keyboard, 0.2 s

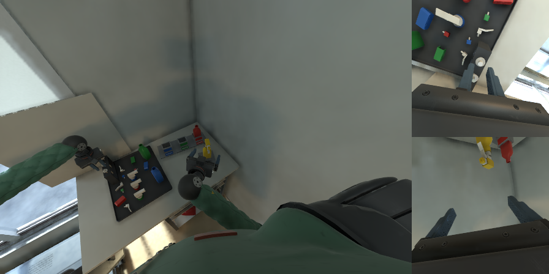R 6 553 374, 28 36 89, -95 0 30, 110. L -608 715 398, 0 100 0, -71 0 -70, 27. Base. Camera 901, 0 75 66, 100 0 0

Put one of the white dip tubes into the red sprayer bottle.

L> f19 w1 q1
